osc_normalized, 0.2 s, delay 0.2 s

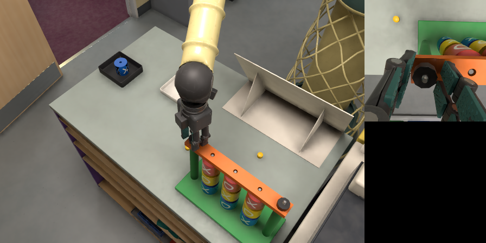R 980 -285 271, 0 0 -100, 43 90 0, 38. Camera 1402 -37 1045, -48 -32 -82, -52 85 -3

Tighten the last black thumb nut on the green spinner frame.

[0.000, -0.002, 0.000, 0.000, 0.000, 0.000, 1.00]
